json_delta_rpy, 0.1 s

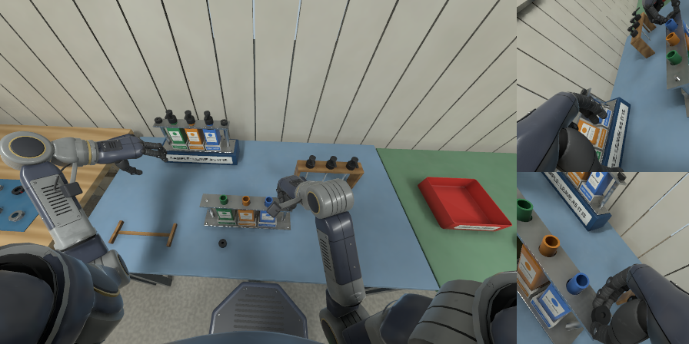R 391 -66 136, 0 0 -100, 93 37 0, 18, tips 12 27 124, 23 57 124, 6 63 125, -10 40 63, -21 39 57. L 449 349 226, 32 -11 -94, -51 81 -27, 71, tips 15 -4 124, 24 -89 126, 6 -90 126, -10 -41 66, -22 -39 60. Base. Camera 106 6 662, 60 3 -80, 5 -100 0

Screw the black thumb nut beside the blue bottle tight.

{"right": {"position": {"x": 0.4, "y": -0.7, "z": 0.0}, "rotation": {"roll": 0.0, "pitch": 0.2, "yaw": -5.5}, "grip": 0.03, "thumb": {"thumb_x": 1.0, "thumb_y": 3.0, "thumb_z": -1.0}, "index": {"index_x": -0.2, "index_y": -1.3, "index_z": 0.0}, "middle": {"middle_x": -0.3, "middle_y": -2.6, "middle_z": -0.9}}}
